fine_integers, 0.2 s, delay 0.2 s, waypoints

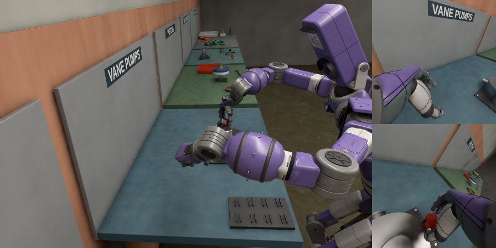R 572 -162 117, 0 0 -100, 63 -77 0, 52, tips 15 13 124, 24 80 125, 6 80 125, -10 40 66. L 575 347 193, -5 -57 -82, -100 9 0, 53, tips 15 -13 124, 24 -81 126, 6 -81 125, -10 -40 66. Base. Camera 326 1105 698, 31 -85 -42, -95 -31 -6
57215,-16151,11715,-29568,-10542,-54,5215,1508,1297,12428,2385,7991,12523,605,8034,12523,-993,4012,6556,57524,34677,19256,17800,-19416,5609,5261,1524,-1298,12441,2378,-8060,12554,621,-8058,12548,-983,-4040,6571,0,0,0

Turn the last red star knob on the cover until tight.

57171,-16169,11747,-25579,-18192,-8,5201,1535,1342,12427,2381,8001,12521,604,8009,12522,-996,4023,6512,57551,34669,19258,17826,-19501,5497,5269,1509,-1298,12436,2398,-8103,12554,625,-8072,12552,-987,-4086,6491,-19,18,7
